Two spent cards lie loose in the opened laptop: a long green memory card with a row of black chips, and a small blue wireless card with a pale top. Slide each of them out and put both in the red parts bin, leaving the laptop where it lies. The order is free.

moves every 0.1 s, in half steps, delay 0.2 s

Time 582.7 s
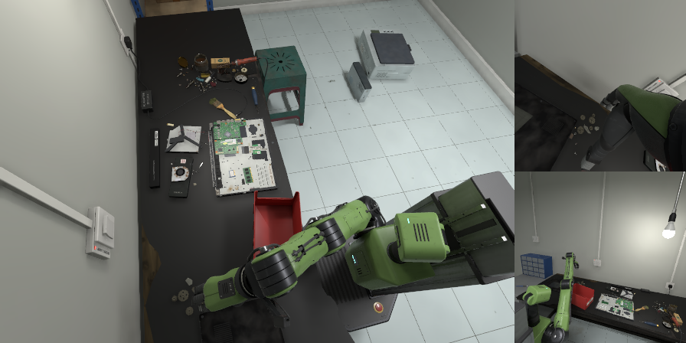C562 R486676257500600500402500478096t515488623i521606624m504606625r487607622e551678295

hold
R500498500
R500494500e500494500
R500486500e500486500
R500478500e500480500
R500472500e500474500
R500468500e500468500
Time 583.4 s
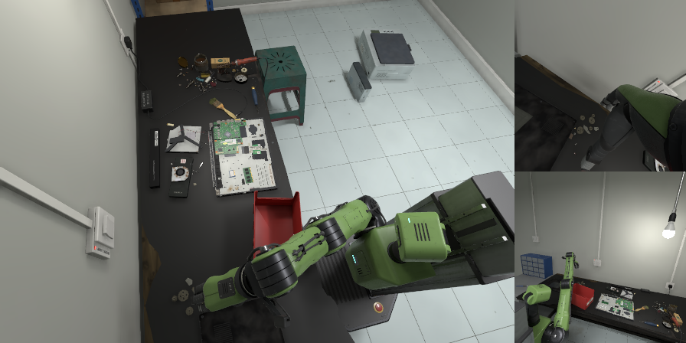C562 R486674257500600500402500478096t515488623i521606624m504606625r487607622e551677295

R500462500e502460501
R501456498e504454501
R501448498e506450502
R501444498e508448502
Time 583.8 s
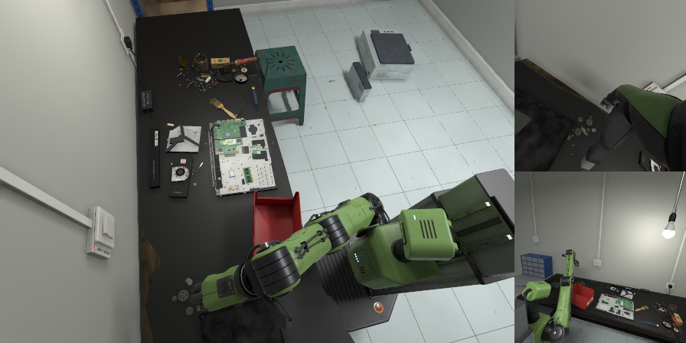C562 R486667257500600500402500478096t515488623i521606624m504606625r487607622e551670295

R498448499e504450501
R498452499e502454501
R496452499e500456500
R498450499e502454501
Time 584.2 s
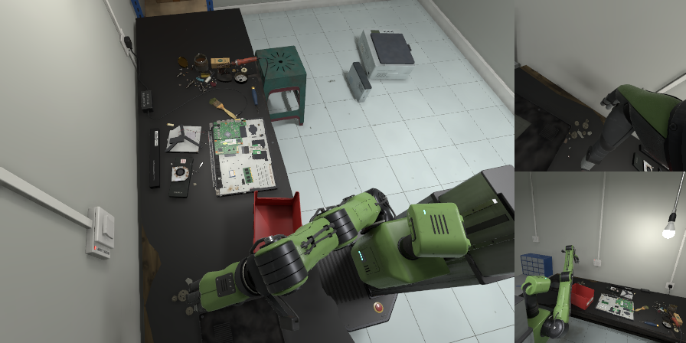C562 R486656257499600500402499479096t515488623i521606624m504606625r487607622e552659295

R499452498e502454501
R499454498e500456500
R499454498e500456500
R498452499e500456500
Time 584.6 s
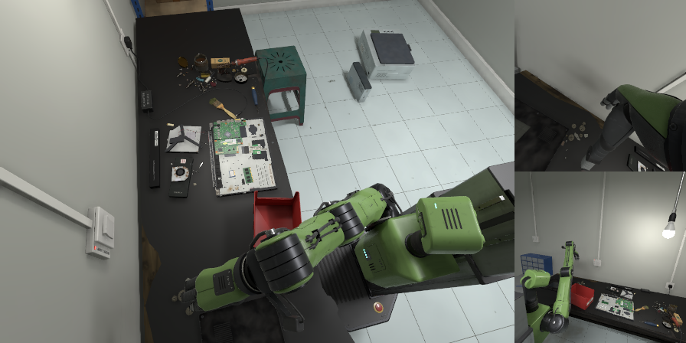C562 R486646257499600500402499479096t515488623i521606624m504606625r487607622e552649295

R498452499e502454501
R498452499e502454501
R499450498e502454501
R499450498e502454501
